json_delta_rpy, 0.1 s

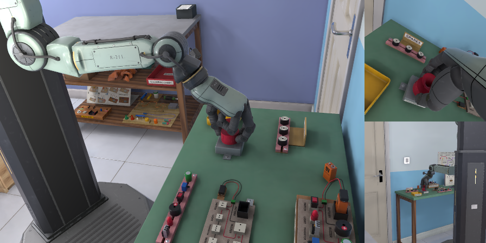R 489 261 51, -2 8 -100, 96 29 0, 36, tips 19 27 148, 30 82 150, 7 83 150, -14 51 67. Base. Camera 897 -296 529, -61 59 -53, 73 67 -10

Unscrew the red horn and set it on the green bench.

{"arm": {"rotation": {"roll": -0.1, "pitch": 0.0, "yaw": 5.3}, "grip": 0.19}}
